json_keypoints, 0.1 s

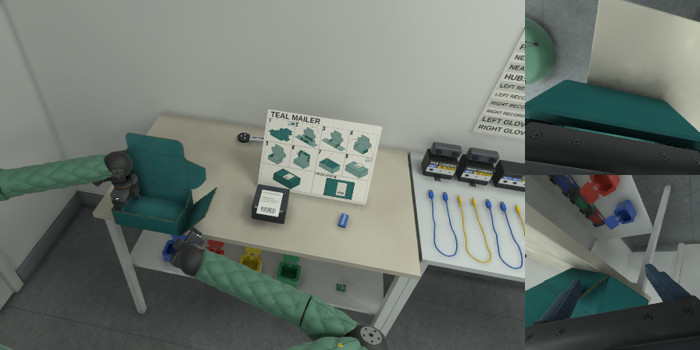R 651 -129 819, 65 46 -61, -76 40 -51, 99. L 759 110 815, 0 0 -100, 100 0 0, 100. Base. Camera -78 -495 1891, 72 11 -69, 20 -98 5
{"right": {"points": [572.8, -183.7, 891.8, 696.0, -152.6, 849.1, 605.0, -104.6, 788.5]}, "left": {"points": [758.6, 110.0, 934.9, 818.8, 109.5, 814.9, 698.5, 109.6, 814.9]}, "base": [0.0, 0.0, 0.000]}

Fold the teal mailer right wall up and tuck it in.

{"right": {"points": [599.0, -170.4, 913.9, 722.4, -140.7, 870.6, 631.3, -94.5, 808.2]}, "left": {"points": [757.9, 109.5, 922.6, 818.1, 108.7, 802.6, 697.8, 109.9, 802.5]}, "base": [0.0, 0.0, -0.001]}
